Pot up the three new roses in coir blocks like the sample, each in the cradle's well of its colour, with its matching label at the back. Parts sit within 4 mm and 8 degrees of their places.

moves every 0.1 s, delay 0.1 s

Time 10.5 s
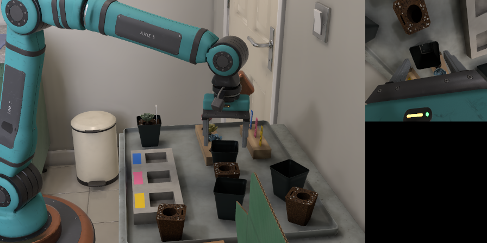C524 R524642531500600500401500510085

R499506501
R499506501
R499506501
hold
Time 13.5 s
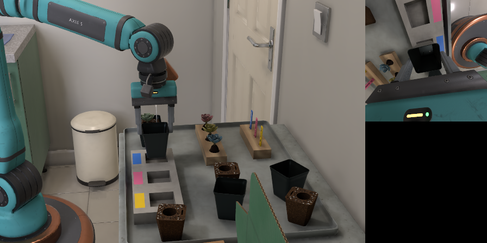C524 R480635537500600500401500489069

hold
R499504501
R499510502
R499516502
R499519501
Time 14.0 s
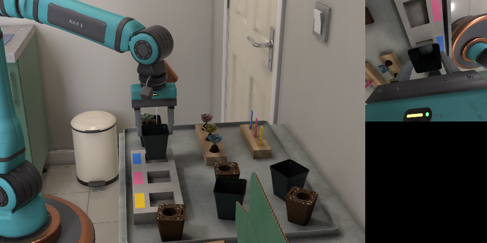C524 R480637537500600500401500489069

R499518501
R499514500
R499508501
hold
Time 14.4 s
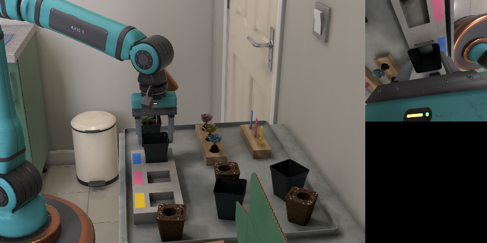C524 R480643537500600500401500489069

hold
hold
hold
R499499500500500500517
hold
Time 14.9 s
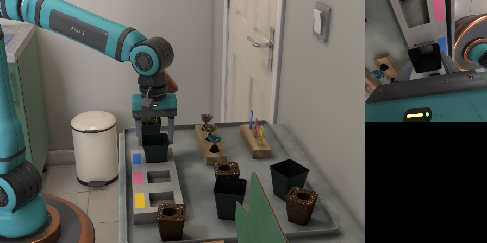C524 R480643537500600500401500489069

hold
hold
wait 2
R499487501
R502476500
